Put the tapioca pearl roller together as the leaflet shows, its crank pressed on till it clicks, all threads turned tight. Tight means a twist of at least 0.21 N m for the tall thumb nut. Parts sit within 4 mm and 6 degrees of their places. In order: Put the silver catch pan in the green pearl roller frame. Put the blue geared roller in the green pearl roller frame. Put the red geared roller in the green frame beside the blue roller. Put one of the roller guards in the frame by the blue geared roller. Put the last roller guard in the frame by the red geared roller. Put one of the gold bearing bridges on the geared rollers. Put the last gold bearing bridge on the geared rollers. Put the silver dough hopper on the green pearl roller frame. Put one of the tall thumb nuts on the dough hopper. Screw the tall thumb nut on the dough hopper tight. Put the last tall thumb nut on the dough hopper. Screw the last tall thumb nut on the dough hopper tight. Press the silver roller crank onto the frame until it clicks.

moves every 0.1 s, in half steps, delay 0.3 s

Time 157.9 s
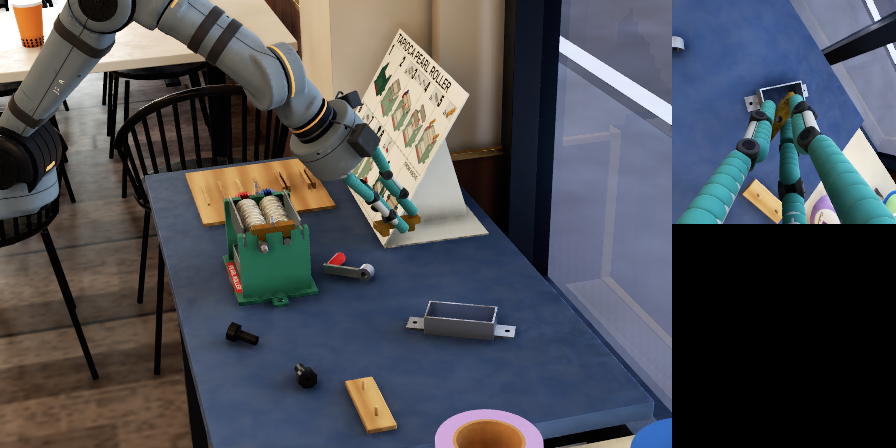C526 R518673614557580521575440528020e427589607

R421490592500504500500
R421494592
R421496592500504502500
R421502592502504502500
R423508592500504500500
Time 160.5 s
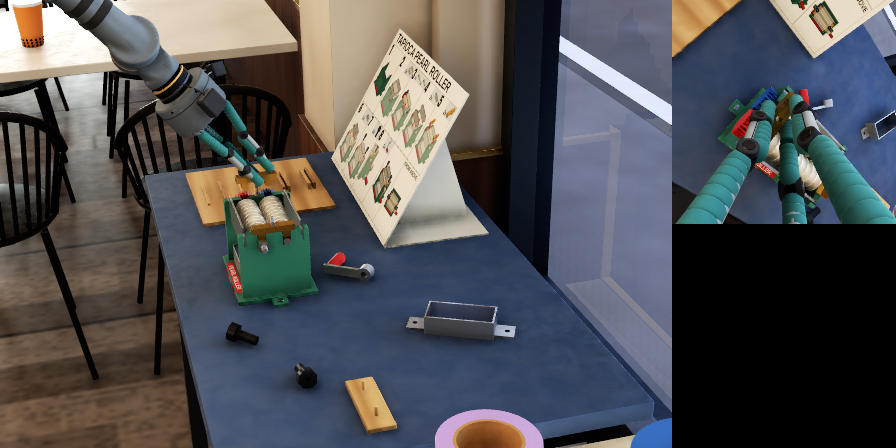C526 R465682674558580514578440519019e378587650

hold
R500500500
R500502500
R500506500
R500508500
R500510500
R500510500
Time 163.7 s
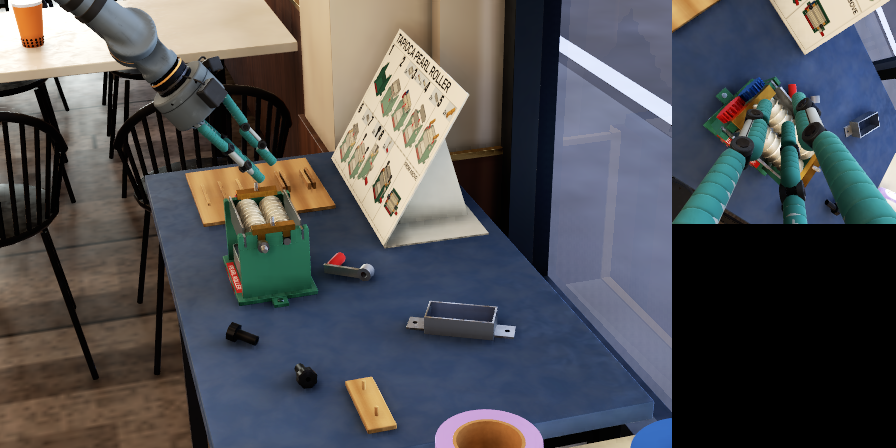C526 R467676668560580511574440530028e377584649

R595504411468474494500
R595512413468474494500
R593516413470476495500
R592520415470478497500
R592526417470478497500
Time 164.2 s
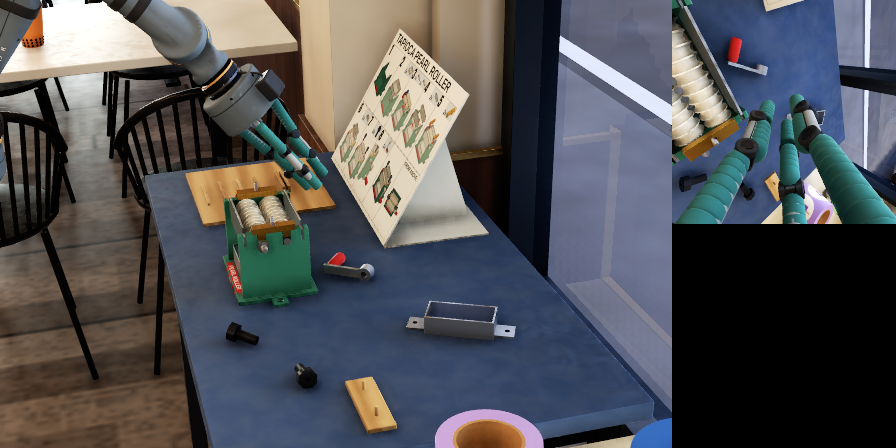C526 R491674646561579501560452564022e394583642

R592532419472476497500
R589540420472476497500
R587550424470478499500
R576560436472478499500
R564566446476480498500
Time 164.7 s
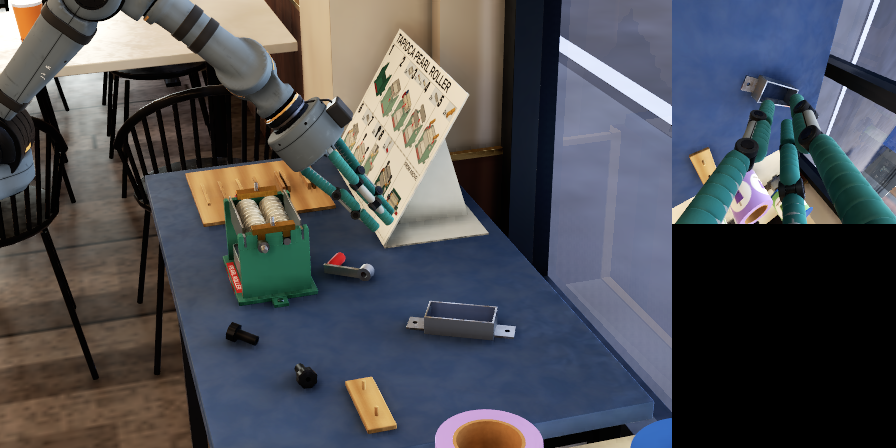C526 R516681622563577493543473586022e418591631

R552566458478484498500
R537562472484490499500
R522548488490492498500
R511532496494496497500
R504516501496498497500
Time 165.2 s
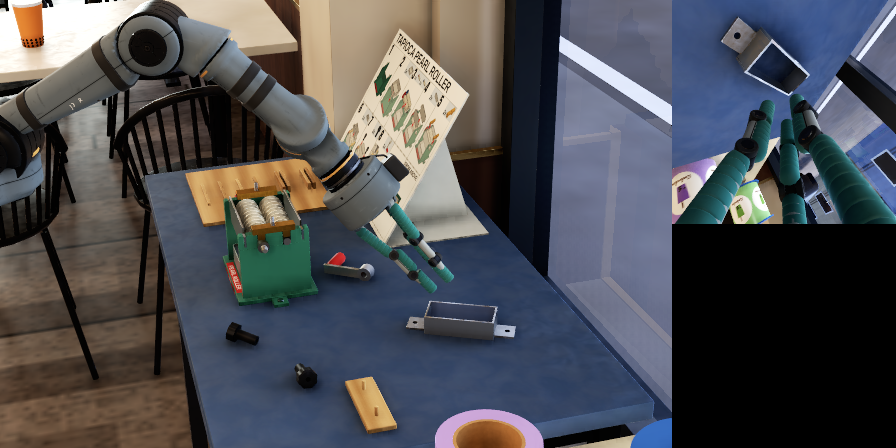C526 R534699606564576485527496596022e437609622

hold
R500500500
hold
hold
R502506500
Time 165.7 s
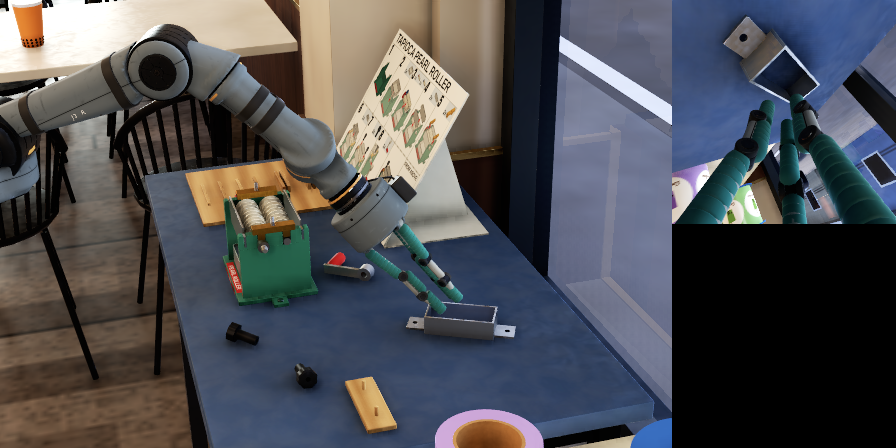C526 R537705605565574484524500597022e440618623

R503514496500502500500
R505524493
R507530493
R511530496
R511528498
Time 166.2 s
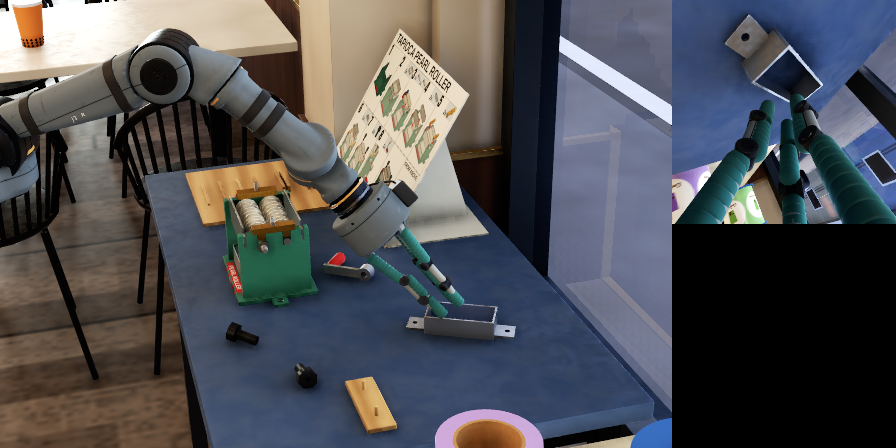C526 R537707604565574484525500597022e440619622

R508522499
R507514497
R504508499
R502506498
hold
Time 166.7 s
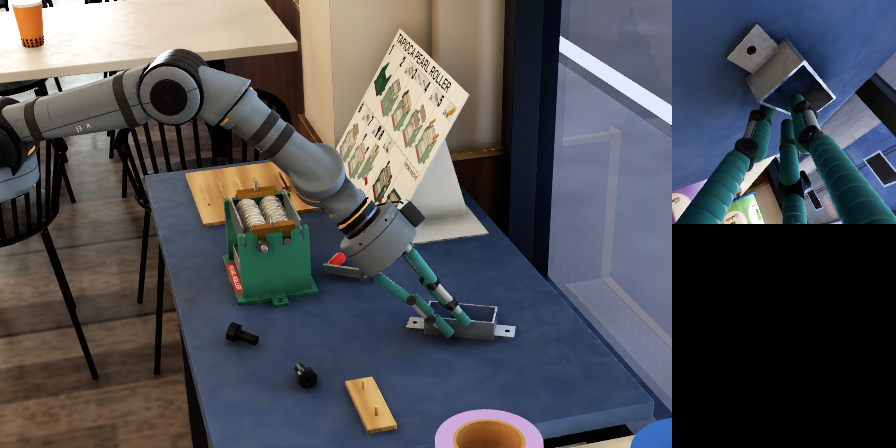C526 R540714603565575484525500597022e443626622

hold
R500500500500500500478
hold
hold
hold
hold
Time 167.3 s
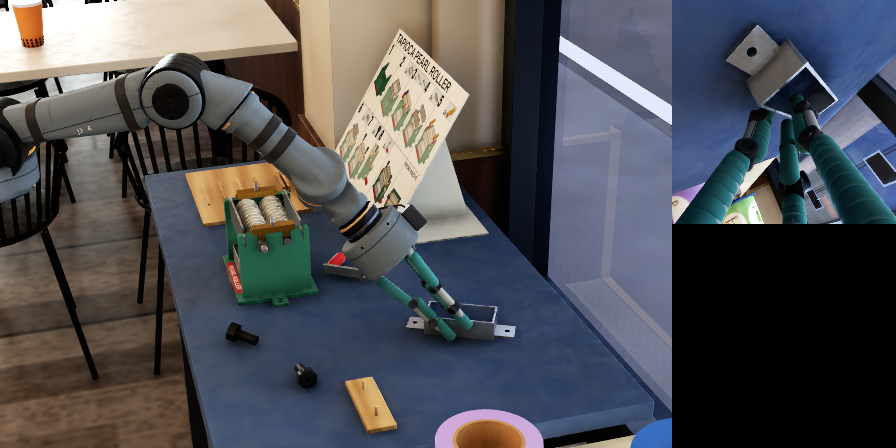C526 R540715603565574484525500597021e444628621

hold
hold
hold
hold
hold
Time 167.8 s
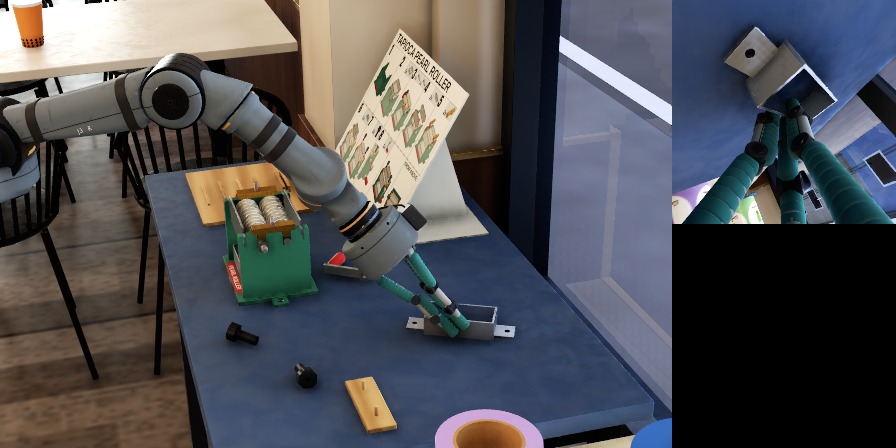C526 R540715603565574484525500597008e444628621

R500492500
R500480500500498500500
R495456505497490504500
R486436512496482509500
R476436518496474513500
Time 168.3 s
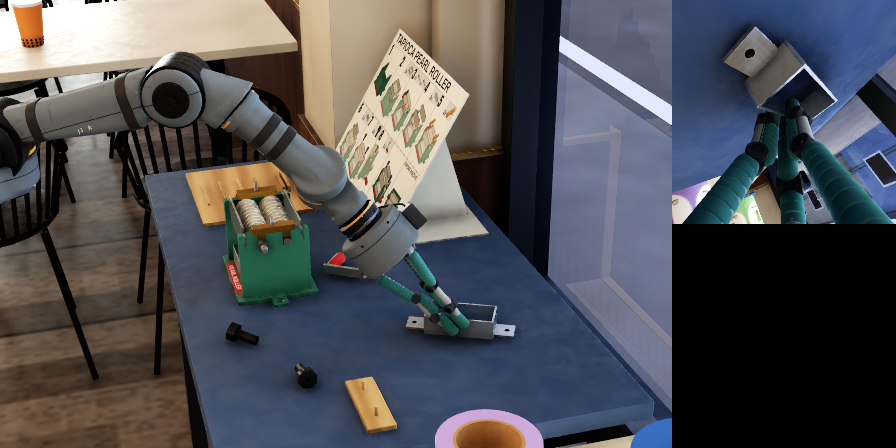C526 R540714603565574484525500597008e444627621

R472446521498470514500
R470450521498468514500e493428446
R461450526497464516500e480442450
R446448543497454518500
R435448556497444520500
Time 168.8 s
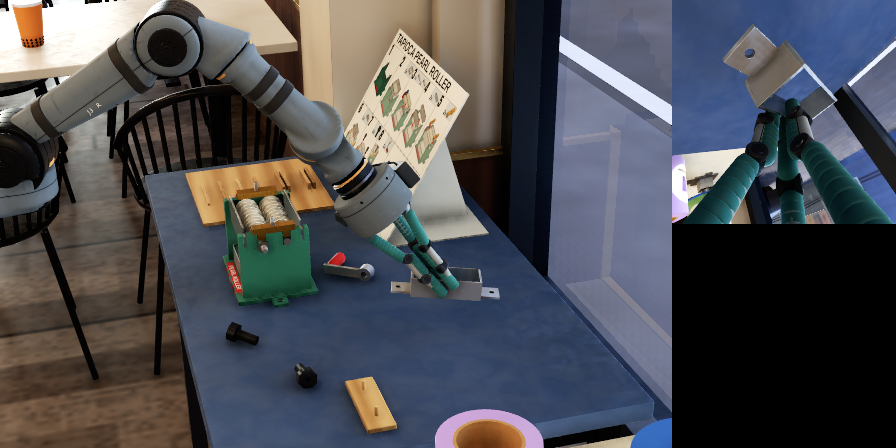C526 R535699607560580493504506600008e445607615

R423448566500436520500
R411448576503428519500
R404454583505422515500
R401460586510420512500
R402464584515420509500
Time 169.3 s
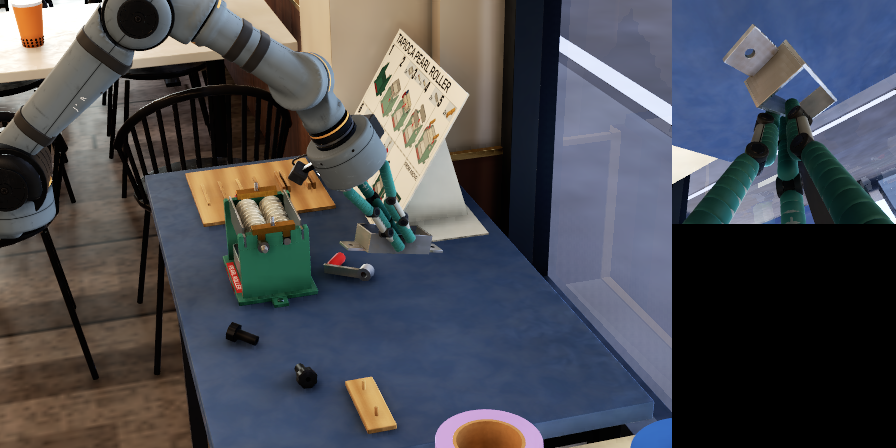C526 R518685621543589516455506589008e436594603

R402470580517422505500
R405478579522422502500
R409486577525424498500
R423498566527430497500
R438508550525440494500
